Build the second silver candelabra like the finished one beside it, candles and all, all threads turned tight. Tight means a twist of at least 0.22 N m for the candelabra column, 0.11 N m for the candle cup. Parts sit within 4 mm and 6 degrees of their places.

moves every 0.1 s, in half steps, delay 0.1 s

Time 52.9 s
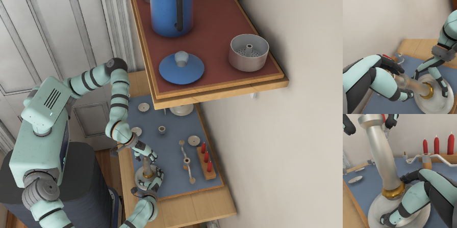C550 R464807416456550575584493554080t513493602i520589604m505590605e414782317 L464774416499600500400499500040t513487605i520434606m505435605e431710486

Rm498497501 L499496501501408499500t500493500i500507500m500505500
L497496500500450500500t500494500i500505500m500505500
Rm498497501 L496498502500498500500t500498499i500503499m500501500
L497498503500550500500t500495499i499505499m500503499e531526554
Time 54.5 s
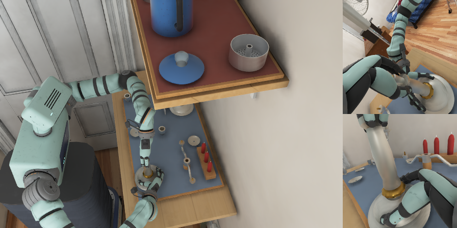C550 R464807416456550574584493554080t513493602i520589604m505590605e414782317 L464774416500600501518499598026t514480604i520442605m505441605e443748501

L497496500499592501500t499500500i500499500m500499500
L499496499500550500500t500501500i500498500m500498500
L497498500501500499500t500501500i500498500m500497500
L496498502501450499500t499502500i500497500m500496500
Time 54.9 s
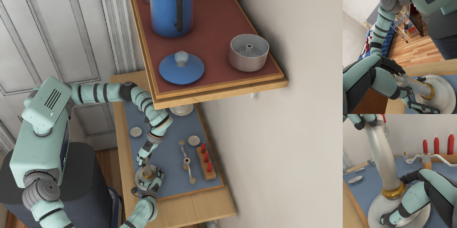C550 R464807416456550575584493554080t513493602i520589604m506590605e414782317 L464774416499600499563501578030t514482605i520440605m505440605e444749492

L496498504501414499500t499505500i500495500m500495500
L496496504501400499500t499505500
L497496503500396500500
L497496500499396501500t500501500
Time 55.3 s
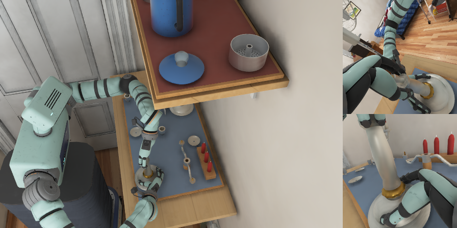C550 R464807416456550574584493554080t513493602i520589604m505590605e414782317 L464774416500600501503499600039t513487605i521436605m505435605e442744507

L497498500497396500500
L497498500499394499500
L497496500500394500500
L497496500500394500500i499499500
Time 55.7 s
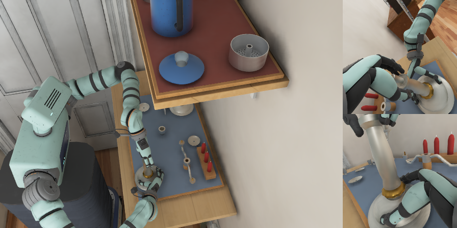C550 R464807416456550574584493554080t513493602i520589604m505590605e414782317 L463774416500600500430500572040t513487605i521435605m505434605e438726505

L500496500500396500500t500495500i499504500m500504500
Rm498497501 L500496500500394500500t500494500i500505500m500505500
L499496501501406499500i500505500
L499494501501448499500t499495500i500505500m500505500
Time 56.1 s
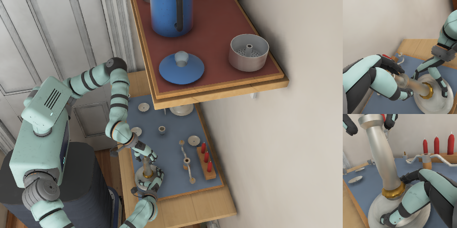C550 R464807416456550575584493554080t513493602i520589604m505590605e414782317 L464774416500600499400500501032t513483605i520439605m505438605e431710487

L499496501501484499500t499498500i500502500m500502500
L497498503t500496499
Lt501493498i500503499m500503499
L496496502500502500500t501490497i499504499m500504498
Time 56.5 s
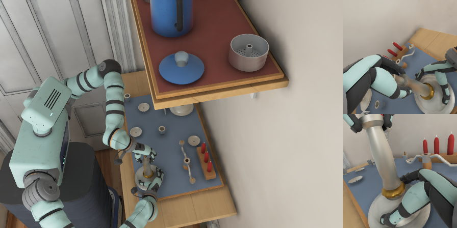C550 R464807416456550575584493554080t513493602i520589604m505590605e414782317 L464774416501600500401501486028t513480605i520440605m505439606e430709484

L497498503499532501500i499505499
L497498503499576501500t500491498i499507499m500506498
L499496504500600500500
L497498503500604500500
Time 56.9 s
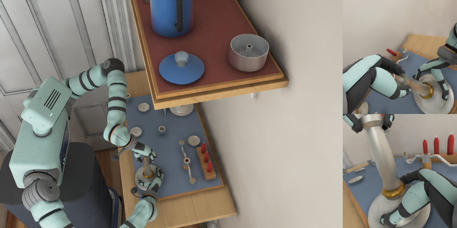C550 R464807416456550575584493554080t513493602i520589604m505590605e414782317 L463774416500600500403500524026t513479604i520441605m505440605e436718498

L499498501500604500500
L499498501499606501500
L499498501499606501500
L500498503500606500500
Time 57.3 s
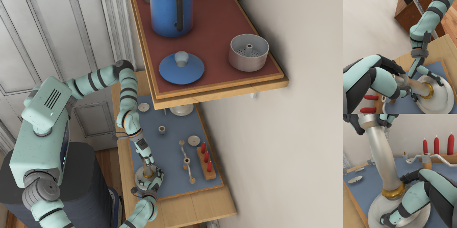C550 R464807416456550575584493554080t513493602i520589604m505590605e414782317 L464774416499600500450499587026t513479604i520442605m505441605e440737509

Rm499497500 L499498501499606499500
L500498500499606499500i499504499m500504499
L500498500500606500500t500496499i500502499m500502499
L497498500500606500500t499500500i500499500m500499500
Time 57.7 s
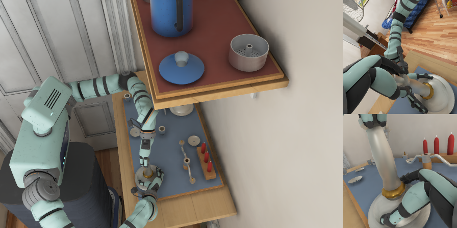C550 R464807416456550574584493554080t513493602i520589604m505590605e414782317 L464774416500600500528500596026t514480604i520441605m505441605e443748500

Rm499497501 L497496500501574499500t499501500i500499500
L497498500501528499500t499501500i500498500m500498500
L497498500501474499500t499501500i500498500m500497500
L497498503501428499500t499503500i500496500m500495500
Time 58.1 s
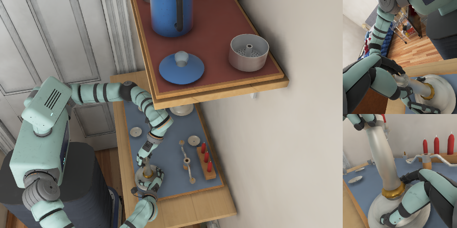C550 R464807416456550575584493554080t513493602i520589604m505590605e414782317 L464774416499600499562501578031t514483605i520440605m505439605e444748494

L497498506501406499500t499504500i500495500
L497496503500400500500
L497496500500398500500
L497498500500398500500
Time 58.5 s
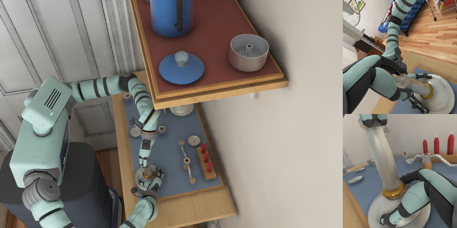C550 R464807416456550575584493554080t513493602i520589604m505590605e414782317 L464774416500600501495499600039t513486605i520435605m505435605e441741508

L496498502500398500500
L496496502499398499500
L497496500499396499500m501499500
L500496500500396500500t500497500i500501500m501500500
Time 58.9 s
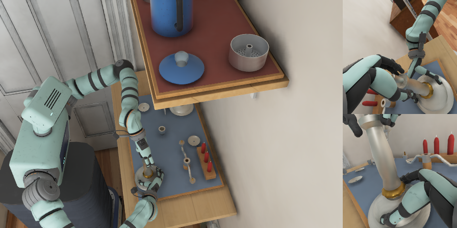C550 R464807416456550575584493554080t513493602i520589604m505590605e414782317 L463774416500600500426500568040t513487605i520435605m505435605e437723504

L500496500500396500500t500494500i500505500m500504500
L499496501500398500500
L499496501501428499500t500495500i500505500m500504501
L497496500501474499500t500496500i500505500m500504501
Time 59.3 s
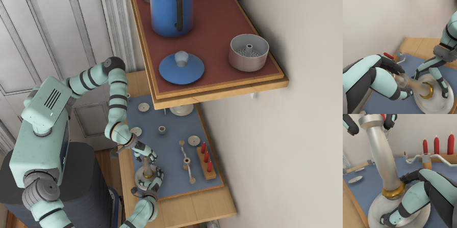C550 R464807416456550575584493554080t513493602i520589604m505590605e414782317 L464774416500600500400500499031t513482605i520439605m505438605e430709487

L497498503500526500500m500505500
L499498504499570501500t500498499i500501499m500501499
L497498503499594501500t500494498i499503499m500502498
L497498503500602500500t500490497i499505499m500504498
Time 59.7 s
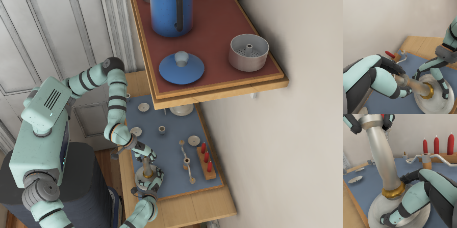C550 R464807416456550575584493554080t513493602i520589604m505590605e414782317 L464774416500600500404500529028t513480604i520440605m505440605e435718499

L499498501500602500500
L499496501499602501500m500505499
L499496501499602501500t500491498
L499498501499604499500
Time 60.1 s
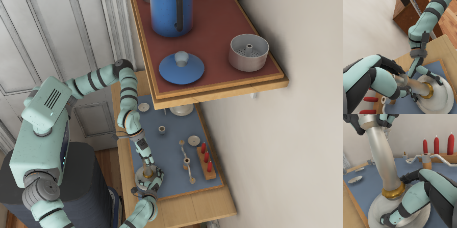C550 R464807416456550575584493554080t513493602i520589604m505590605e414782317 L464774416499600501452499588026t513479604i520441605m505440605e440736509

L500498500499604499500
L500496500500604500500t500491498m500503499
L499498499500604500500t499496500i500502500m500501500
L497498500500602500500t499500500i500499500m500499500
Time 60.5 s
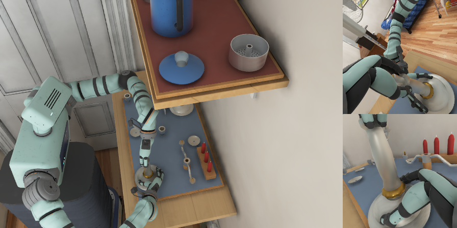C550 R464807416456550574584493554080t513493602i520589604m505590605e414782317 L464774416500600500528500596026t514479604i520441605m505441605e443747500

L497496500500570500500t499501500
Lt499501500i500498500m500498500
L496498502503474500500t499501500i500497500m500497500
L496498502503430500500t499503500i500496500m500495500
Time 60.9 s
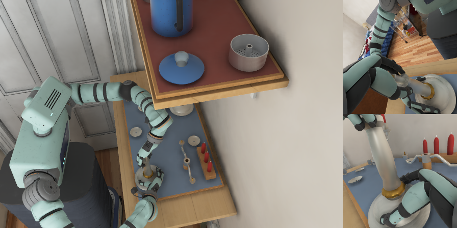C550 R464807416456550575584493554080t513493602i520589604m506590605e414782317 L464774416500600499561501579031t514482605i520439605m505439605e444748494

L497496503501406499500t499504500i500496500
L497498503500400500500t499504500i500497500
L497498503499398499500
L496496502499398499500
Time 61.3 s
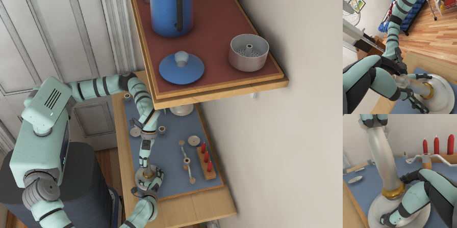C550 R464807416456550575584493554080t513493602i520589604m505590605e414782317 L464774416500600501495499600039t513486605i520435605m505435605e441740508

L496496502500398500500
L497496500500398500500
L499496499499398499500
L499496499499396499500t500498500i500502500m500501500
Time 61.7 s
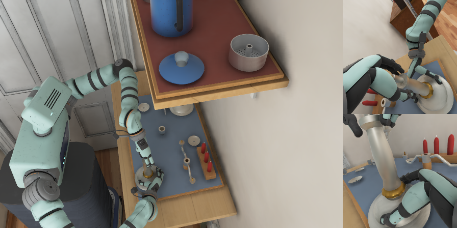C550 R464807416456550575584493554080t513493602i520589604m505590605e414782317 L463774416500600501426499567040t513487605i520435605m505435605e436722504

L499496501500396500500t500494500i500505500m500505500
L499496501500398500500i500505500
L499496501501428499500t500495500i500506500m500505500
L499496501501470499500t500495500i500505500m500505500
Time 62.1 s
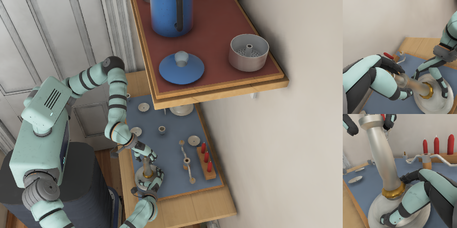C550 R464807416456550575584493554080t513493602i520589604m505590605e414782317 L464774416500600500400500499031t513482605i520439606m505438605e430708487

Lt500498500i500501500m500501500
Lt500495499i499502499m500502499
L497496503500500500500t501491497i499504498m500503498
L497496503500506500500t500490497m500504498
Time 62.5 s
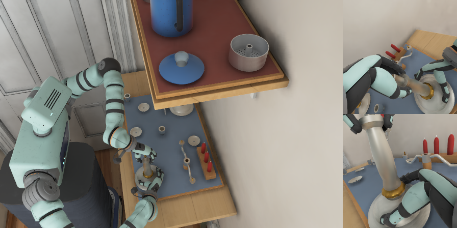C550 R464807416456550575584493554080t513493602i520589604m505590605e414782317 L464774416500600500400500492027t513480605i520440605m505440605e429708485

L497498503500544500500t500490498i499507499m500506499
L497496503500584500500
L499496504499600501500
L500498503499602501500
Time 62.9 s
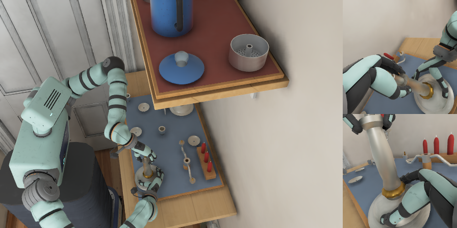C550 R464807416456550575584493554080t513493602i520589604m505590605e414782317 L463774416500600500406500534026t513479604i520441605m505440605e435718500

L499498501500602500500
Rm498497500 L499498501500602500500
L499498501499604501500
L499498501499604501500
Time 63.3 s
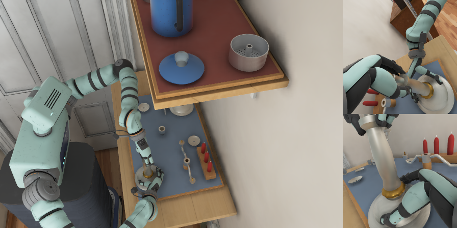C550 R464807416456550575584493554080t513493602i520589604m505590605e414782317 L464774416500600501458499591026t513480605i520442605m505441605e440736509

Rm498497501 L500498500499604501500
L500498500499604501500t499492498i500504499m500503499
L497498500499604501500t499497500i500501500m500501500
L497498500500596500500t499500500i500499500m500499500
